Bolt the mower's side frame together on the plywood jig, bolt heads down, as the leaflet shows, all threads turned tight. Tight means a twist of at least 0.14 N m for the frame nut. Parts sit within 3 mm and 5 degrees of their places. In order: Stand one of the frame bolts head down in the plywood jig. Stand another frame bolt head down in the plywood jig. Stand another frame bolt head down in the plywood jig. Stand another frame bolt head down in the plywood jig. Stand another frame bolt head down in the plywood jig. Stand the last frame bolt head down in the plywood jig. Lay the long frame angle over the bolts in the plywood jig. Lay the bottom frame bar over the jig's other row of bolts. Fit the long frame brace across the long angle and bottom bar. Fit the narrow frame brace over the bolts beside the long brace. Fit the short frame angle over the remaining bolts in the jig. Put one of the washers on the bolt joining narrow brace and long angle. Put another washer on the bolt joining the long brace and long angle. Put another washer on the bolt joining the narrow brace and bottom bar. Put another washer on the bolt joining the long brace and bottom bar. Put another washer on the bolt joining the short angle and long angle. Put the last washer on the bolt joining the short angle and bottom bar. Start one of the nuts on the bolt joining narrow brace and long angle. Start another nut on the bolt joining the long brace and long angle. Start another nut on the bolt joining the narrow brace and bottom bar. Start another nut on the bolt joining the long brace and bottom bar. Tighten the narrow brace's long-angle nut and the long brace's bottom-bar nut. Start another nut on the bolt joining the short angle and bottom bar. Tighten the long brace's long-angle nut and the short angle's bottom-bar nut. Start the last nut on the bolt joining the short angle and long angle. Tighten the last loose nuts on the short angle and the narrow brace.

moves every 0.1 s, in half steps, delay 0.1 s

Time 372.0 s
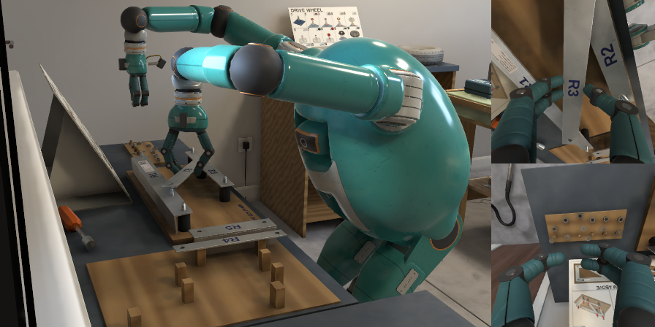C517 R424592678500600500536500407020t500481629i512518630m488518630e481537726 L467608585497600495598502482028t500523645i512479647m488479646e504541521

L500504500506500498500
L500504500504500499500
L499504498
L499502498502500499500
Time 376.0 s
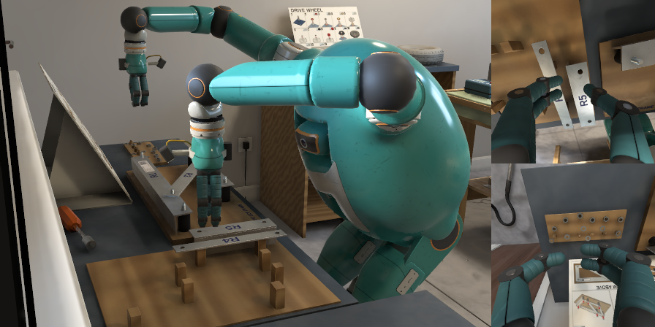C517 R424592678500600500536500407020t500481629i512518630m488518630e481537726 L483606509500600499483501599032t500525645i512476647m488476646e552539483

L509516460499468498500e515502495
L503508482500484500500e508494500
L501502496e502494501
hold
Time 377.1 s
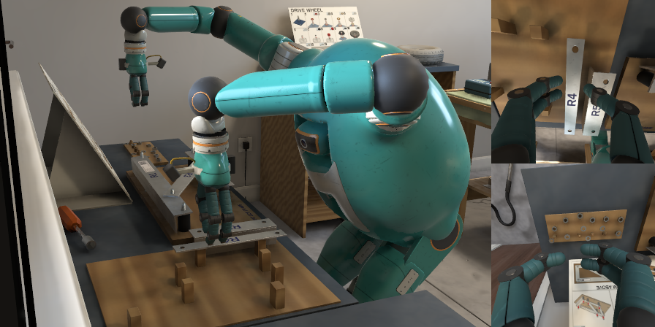C517 R424592678500600500536500407020t500481629i512518630m488518630e481537726 L485609502501600498463502593032t500525645i512476647m488476646e556540482

L537510512
L534514511
L523518506
L511520503t500496500i500504500m500503500
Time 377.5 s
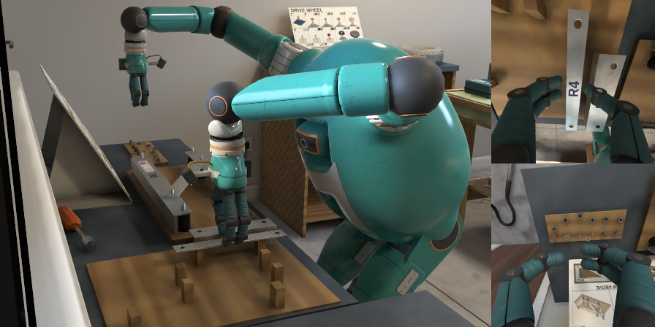C517 R424592678500600500536500407020t500481629i512518630m488518630e481537726 L492611504501600498463502593032t500525645i512476647m488476646e562540480

L504512501t500495500i500505500m500504500
L500506500500502500500i500505500
Lt500495500i500505500m500504500
L500500500500500500500t500500501i500501500m500504500
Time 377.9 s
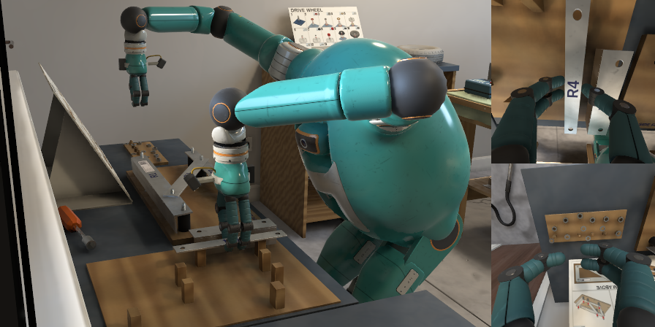C517 R424592678500600500536500407020t500481629i512518630m488518630e481537726 L493614505500600498464502593024t500521645i512480647m488479646e563541480

Lt500501500
Lt500497499i500502499m500501500
Lt500492497i500505498m500502499
Lt500489496i500508497m500504498
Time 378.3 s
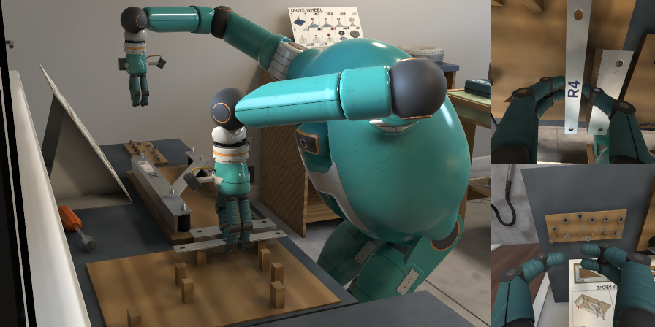C517 R424592678500600500536500407020t500481629i512518630m488518630e481537726 L493614505501600498464502593023t500521646i512481647m488481646e563541480

Lt500489496m500506498
Li500508498
Lt500491497
hold
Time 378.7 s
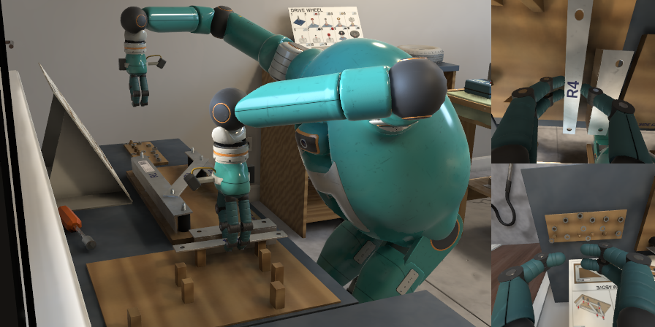C517 R424592678500600500536500407020t500481629i512518630m488518630e481537726 L493614505501600498464502593021t500519645i512481646m488481646e563541480

L500496500i500509497
L500482500
L501462502
L498444509500498500500
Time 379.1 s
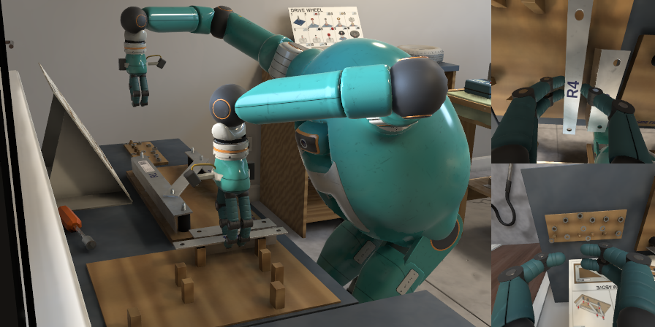C517 R424592678500600500536500407020t500481629i512518630m488518630e481537726 L493612505501600498464502593021t500519645i512482647m488481646e563540480

L496438522500494500500
L491456555499476498500
L487480585499458498500e452482514
L482492601500450500500e437480521
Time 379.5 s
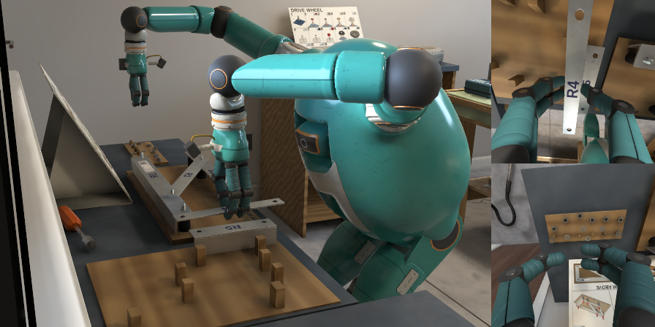C517 R424592678500600500536500407020t500481629i512518630m488518630e481537726 L492601513501600498452502588021t500519645i512482647m488481646e561537481

L482498608502448499500e430484525
L484500609502448499500e424484533
L483500605500448500500e425484537
L485504596500452500500e428488540
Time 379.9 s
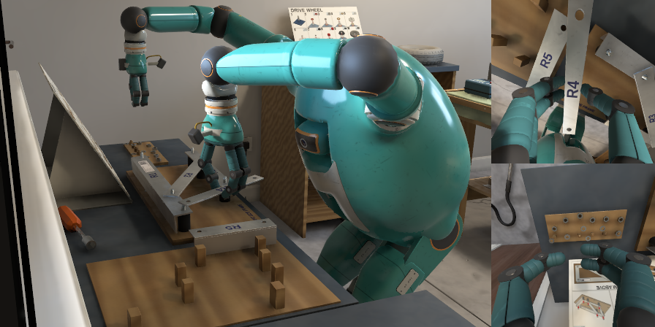C517 R424592678500600500536500407020t500481629i512518630m488518630e481537726 L488600537501600498422502563021t500519645i512482647m488481646e546533487

L486510581502458499500e442490536
L492518550502474499500
L497524524
L498520509
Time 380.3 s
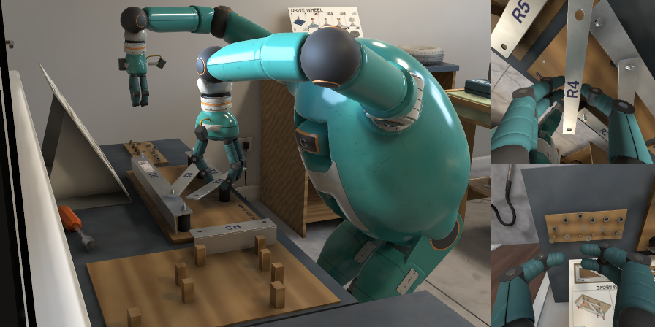C517 R424592678500600500536500407020t500481629i512518630m488518630e481537726 L486603552502600499409502542021t500519645i512482647m488481646e533531494

hold
hold
hold
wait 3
L485500505500498500500
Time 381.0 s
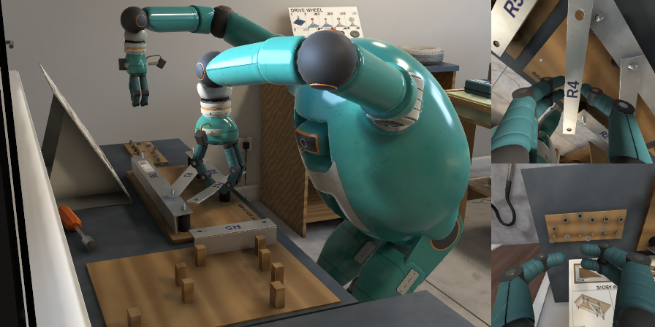C517 R424592678500600500536500407020t500481629i512518630m488518630e481537726 L485605552502600499409502542021t500519645i512482647m488481646e531532495

L471502508498496499500
L470502511498496499500
L476504509498496501500
L485506505
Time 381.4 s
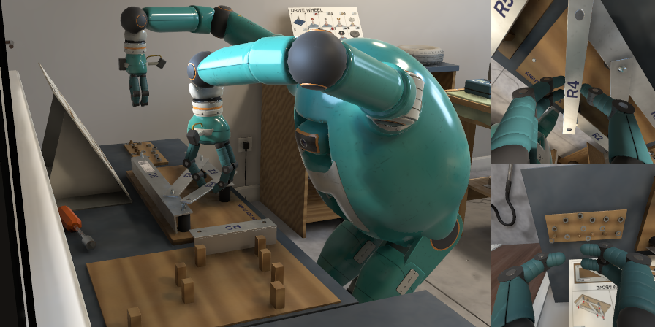C517 R424592678500600500536500407020t500481629i512518630m488518630e481537726 L481605554503600498408503540021t500519645i512482647m488481646e527533498

L494508502
L498508501500500500500
L500508500
L500506500
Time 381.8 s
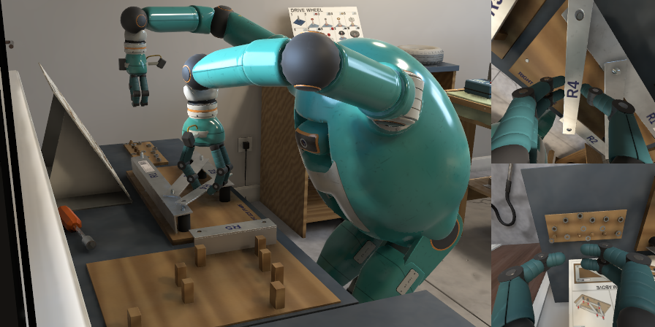C517 R424592678500600500536500407020t500481629i512518630m488518630e481537726 L479607554502600498408503539021t500519645i512482647m488481646e525534499

L502506499
hold
L500502500
hold
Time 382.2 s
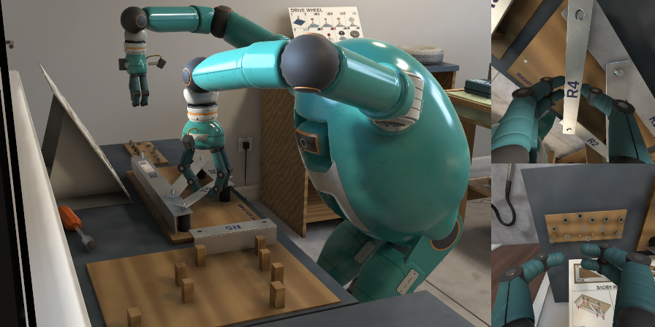C517 R424592678500600500536500407020t500481629i512518630m488518630e481537726 L479608554502600498408503539021t500519645i512482647m488481646e525534499

hold
hold
L500504500
L500510500
L500512500
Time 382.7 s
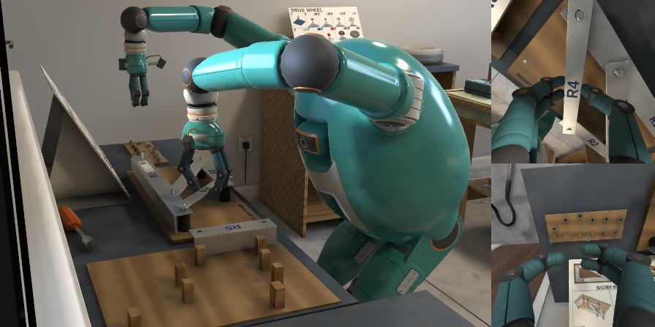C517 R424592678500600500536500407020t500481629i512518630m488518630e481537726 L479609554502600498408503539021t500519645i512482647m488481646e525535499

L500510500m500507498
L500506500
hold
hold
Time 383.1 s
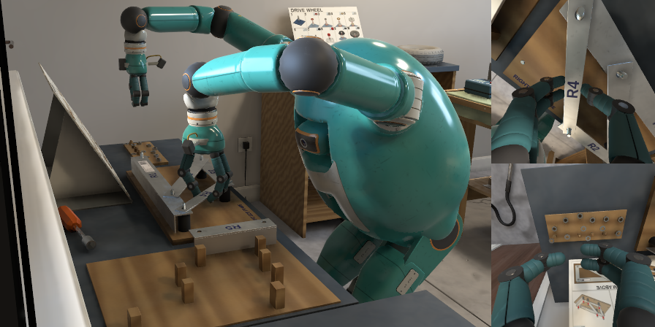C517 R424592678500600500536500407020t500481629i512518630m488518630e481537726 L479611554502600498408503539021t500519645i512482646m488481646e525536499

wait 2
Lt500496499i500504499m500503499
Lt500499500i500501500m500501500
Lt500501500i500498500m500498500
Lt500503500i500497500m500497500
Lt500504500i500496500m500496500
L500498500t500500499i500501500m500501500
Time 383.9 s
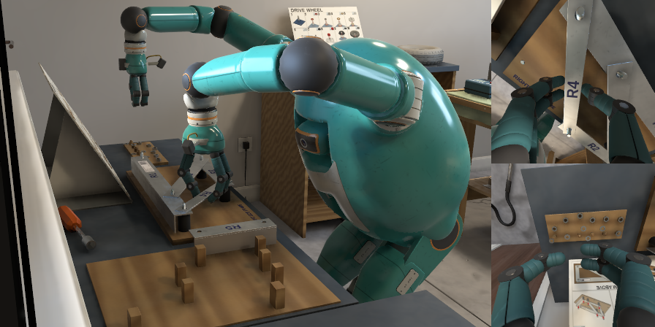C517 R424592678500600500536500407020t500481629i512518630m488518630e481537726 L479611554502600498408503539023t500520645i512480647m488480646e525536499

L503482495500502500500t500507500i500492500m500492500
L504466486500510500500t500510500i500489500m500490500
L515466458500528500500t500511500
L525478428500546500500t500507500e562498457
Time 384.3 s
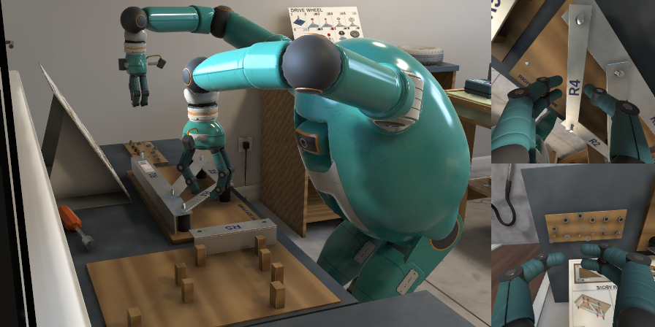C517 R424592678500600500536500407020t500481629i512518630m488518630e481537726 L479607553502600498409503542036t500527645i512474647m488473646e526534498

L534494409502552499500e577504450
L535508400502554499500e583512450
L534518402500560500500e581516457
L530522412500562500500
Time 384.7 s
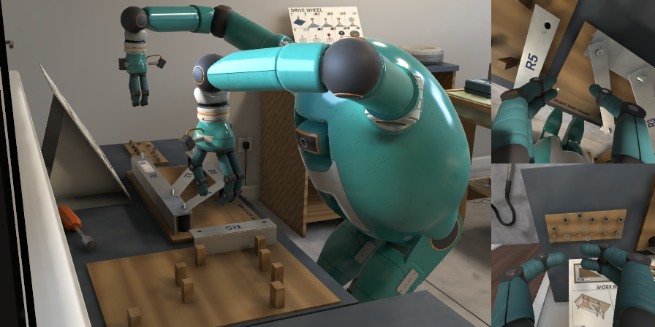C517 R424592678500600500536500407020t500481629i512518630m488518630e481537726 L486605534502600498431502572049t500533645i512467647m488468646e542535488

L524518433500548500500
L515514452500532500500
L508508477500516500500
L502502493
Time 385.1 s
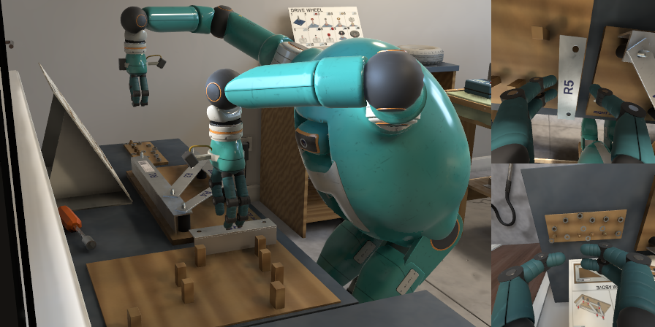C517 R424592678500600500536500407020t500481629i512518630m488518630e481537726 L491609519501600498461502592049t500533645i512467647m488468646e555539482

hold
hold
hold
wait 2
L507508504500502500500
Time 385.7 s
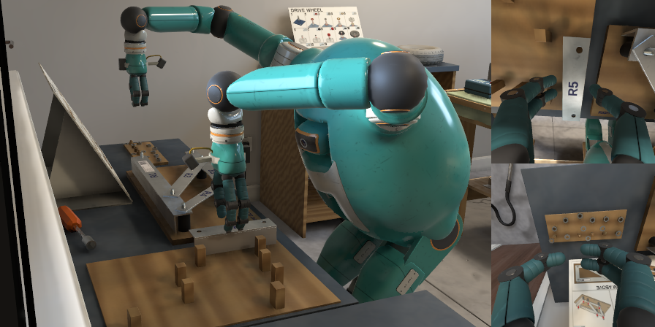C517 R424592678500600500536500407020t500481629i512518630m488518630e481537726 L491609518501600498463502593049t500533645i512467647m488468646e556539482

L515516508
L514522506
L507522502t500496500i500505500m500504500
L502514499t500495500
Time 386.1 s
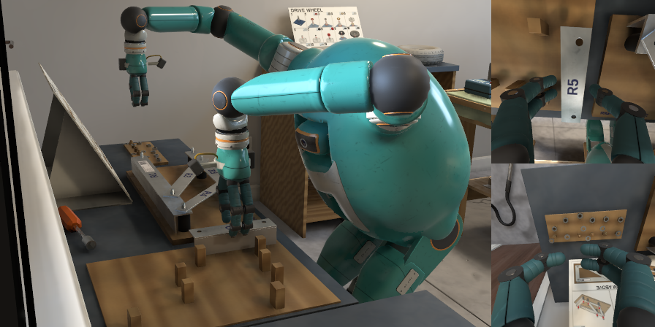C517 R424592678500600500536500407020t500481629i512518630m488518630e481537726 L494613519501600498463502593049t500533645i512467647m488468646e557540481

L500506500i500505500m500505500
Lt500495500i500506500m500505500
Lt500495500i500506500m500504500
Li500506500m500504500
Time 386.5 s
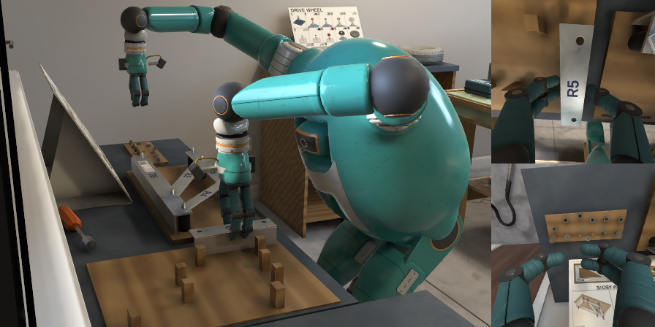C517 R424592678500600500536500407020t500481629i512518630m488518630e481537726 L494614519501600498463502593037t500528645i512474647m488473646e557540481

Lt500501500i500500499m500504500
Lt500497499i500503499m500502500
Lt500490497i500508497m500506498
Lt500483495i500512497m500510497
Lt500483495i500513497m500511497
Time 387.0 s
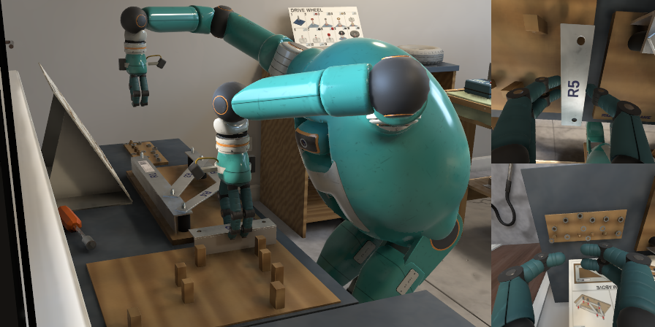C517 R424592678500600500536500407020t500481629i512518630m488518630e481537726 L494614519501600498463502593034t500526645i512475646m488475646e557540481

Lm500511497
Lt500484495
L500496500i500514496
L500480500
L500458500
L500436500
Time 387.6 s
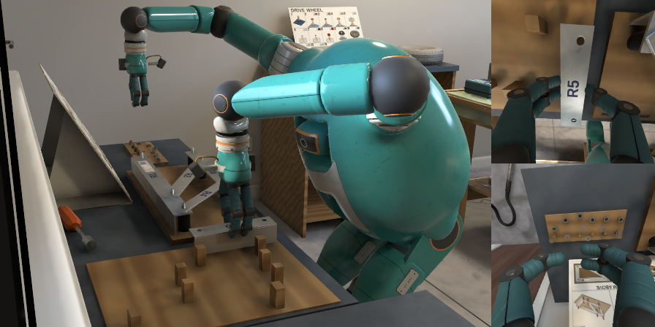C517 R424592678500600500536500407020t500481629i512518630m488518630e481537726 L494614519501600498463502593033t500525645i512476647m488475646e557540481

L499422504500498500500
L493426519500488500500e493470510
L485444536500474500500
L478470552499458498500
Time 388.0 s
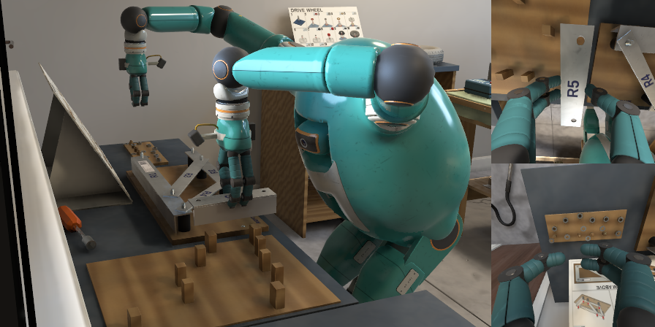C517 R424592678500600500536500407020t500481629i512518630m488518630e481537726 L493597521500600498460502591033t500525645i512476647m488475646e557535483

L473490564499448498500
L470498569500444500500
L471498573500442500500e441482532
L471500573502442499500e442482536
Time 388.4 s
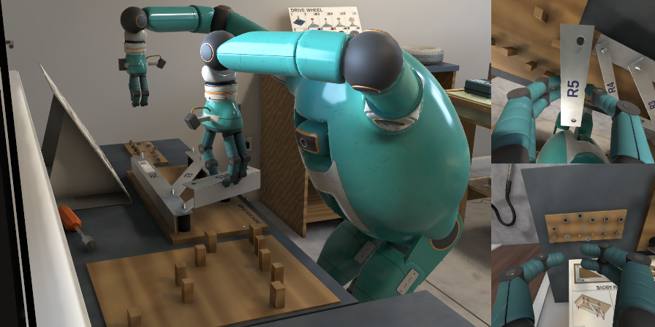C517 R424592678500600500536500407020t500481629i512518630m488518630e481537726 L488593534502600498430502571033t500525645i512476647m488475646e546532487

L471498571500442500500e443482540
L471498573500442500500e444480544
L471500573500442500500
L470500574500442500500
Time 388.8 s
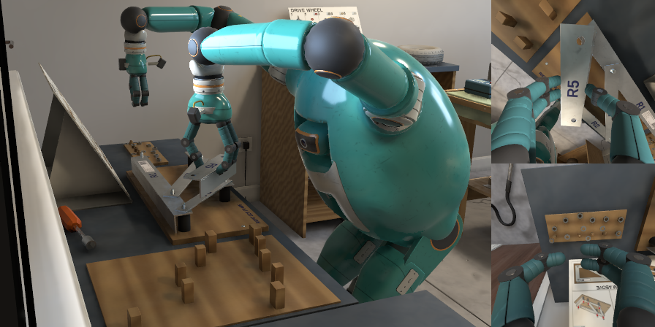C517 R424592678500600500536500407020t500481629i512518630m488518630e481537726 L481593550502600499406502534033t500525645i512476647m488475646e533527496

L469500572502442499500
L469498572502442501500
L471498573501442502500
L473498572500442500500
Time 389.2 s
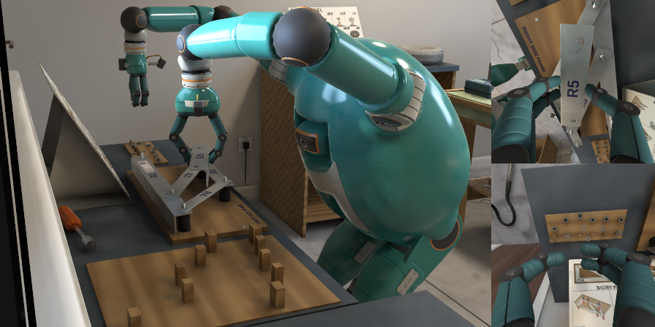C517 R424592678500600500536500407020t500481629i512518630m488518630e481537726 L474593566502600500400502491033t500525645i512476647m488475646e521525508

L471498573500442500500e463482565
L470500574500442500500e466484568
L471500571500442500500e468488570
L471500571502442499500
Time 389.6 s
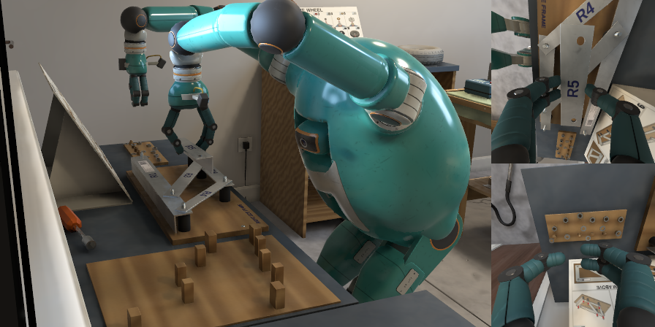C517 R424592678500600500536500407020t500481629i512518630m488518630e481537726 L469593580502600500411502454033t500525645i512476647m488475646e512521522

L471496573502444499500
L471500573500444500500
L470500574500442500500
L471498573500442500500
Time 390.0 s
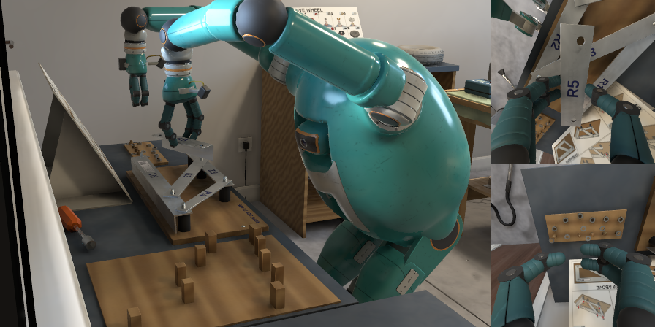C517 R424592678500600500536500407020t500481629i512518630m488518630e481537726 L462593598501600501443502418033t500525645i512476647m488475646e506520538

L471498573500442500500
L471500573500442500500
L471500571500442500500
L471498573500442500500
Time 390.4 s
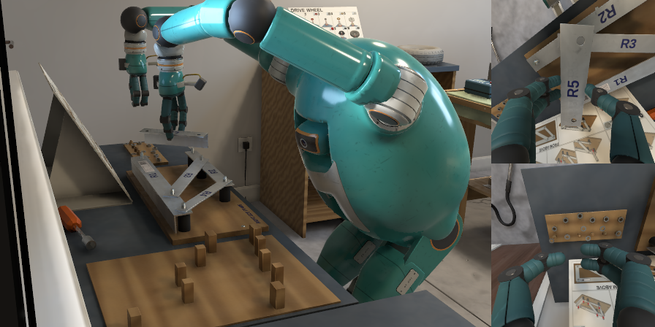C517 R424592678500600500536500407020t500481629i512518630m488518630e481537726 L456593613501600501479501402033t500525645i512476647m488475646e502522556

L473500571500444500500
L474506562500450500500
L479514548500458500500
L486532529501474502500
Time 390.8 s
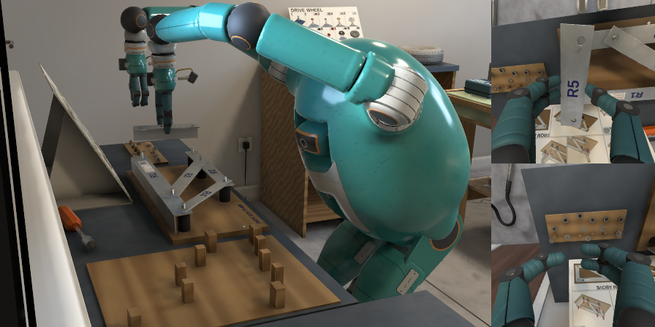C517 R424592678500600500536500407020t500481629i512518630m488518630e481537726 L449594630500600501526501403033t500525645i512476647m488475646e502528575

L494546514
L497546503
L500540500
L500522500
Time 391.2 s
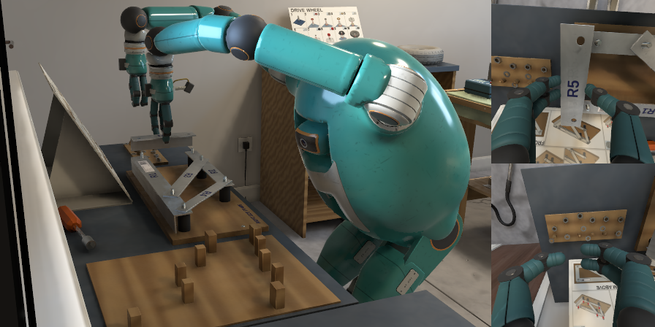C517 R424592678500600500536500407020t500481629i512518630m488518630e481537726 L447602634499600501537501407033t500525645i512476647m488475646e501534580

hold
L500500500
hold
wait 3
L506498486
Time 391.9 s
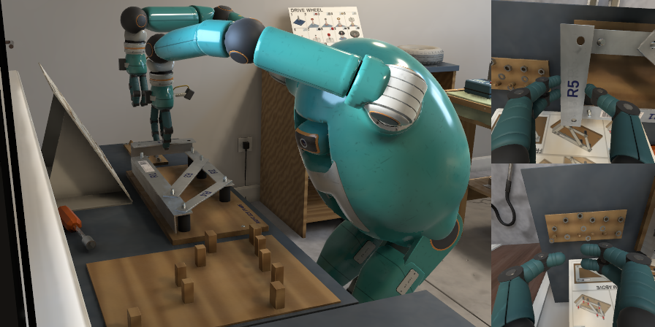C517 R424592678500600500536500407020t500481629i512518630m488518630e481537726 L447605634499600501537502407033t500525645i512476647m488475646e500535580

L512500471502498499500
L513500467
L510500472
L506502484
